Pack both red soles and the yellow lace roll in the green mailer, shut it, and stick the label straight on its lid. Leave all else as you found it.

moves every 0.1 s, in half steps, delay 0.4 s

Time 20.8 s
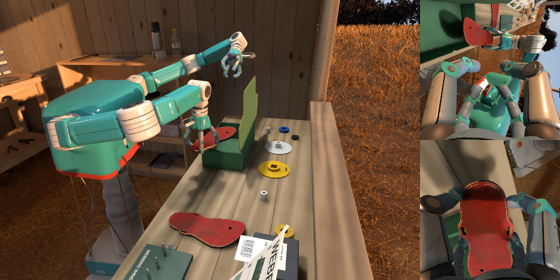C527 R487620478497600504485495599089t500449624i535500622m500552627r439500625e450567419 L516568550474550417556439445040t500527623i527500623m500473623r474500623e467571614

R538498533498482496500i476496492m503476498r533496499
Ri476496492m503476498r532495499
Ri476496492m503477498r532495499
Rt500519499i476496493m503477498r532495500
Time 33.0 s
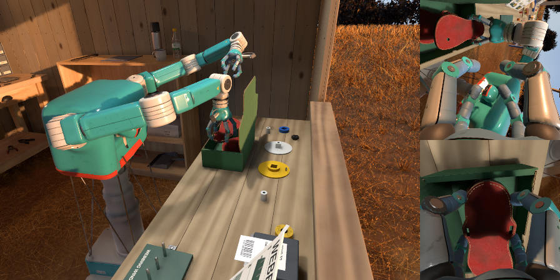C527 R506621494499600500457500590085t500455624i541500623m500554626r442500625e454570444 L516568550474550417556439445040t500527623i527500623m500473623r474500623e467571614

Ri472493492m501477499r531492498
Ri472493492m501478499r531492498
Rt500518497i472493492m501478499r531492498
Ri472493492m501478499r531492498
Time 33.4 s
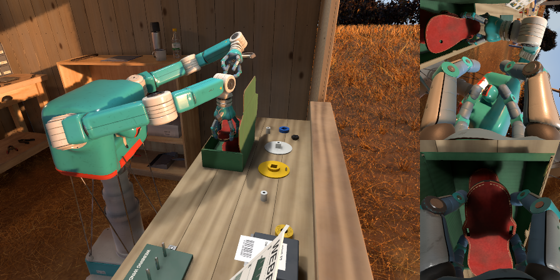C527 R507621495500600500454500589085t500455623i541500623m500554626r442500625e454571447 L516568550473550417556439445040t500527623i527500623m500473623r474500623e467571614

Ri472493492m501478499r530492498
R496494500i472493492m501478499r530491498
Ri472492493m501479500r530491499
Ri472492493m501479500r530491499
Ri472492493m501479500r530491499
Rt500518497i472492492m501479499r530491499
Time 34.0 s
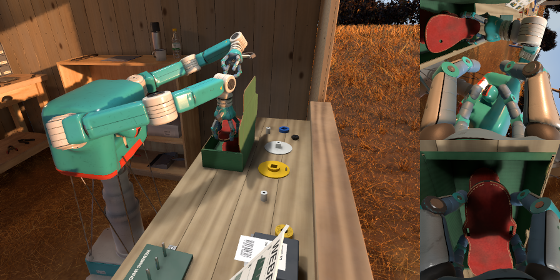C527 R507621495500600500455500589085t500455624i541500623m500554626r442500625e454571446 L516568550473550417556439445040t500527623i527500623m500473623r474500623e467571614

R500510500i472492492m501479500r530491499
R502536500i472492492m501479500r530491499
R504558498i472492492m501479500r530491499
R504566498t500519497i471492492m501479500r530490499
R504564500i471492492m501480500r530490499
